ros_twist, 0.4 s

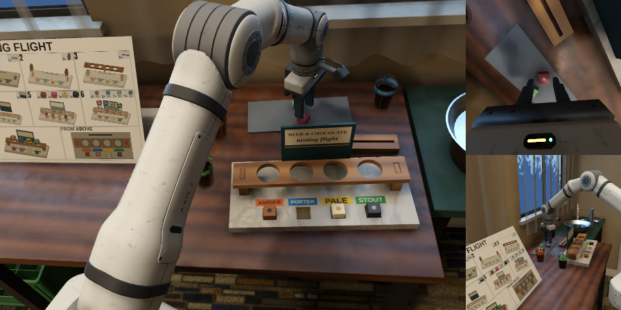R 726 5 55, 0 0 -100, -99 13 0, 38. Base. Camera 31 -256 789, 52 37 -77, 47 -88 -10

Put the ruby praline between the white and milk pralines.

twist: {linear: {x: -0.002, y: 0.002, z: -0.038}, angular: {x: 0.00, y: 0.00, z: 0.00}}
gripper: {position: 0.038}
cmd_vel: {linear: {x: 0.000, y: 0.000}, angular: {z: 0.000}}
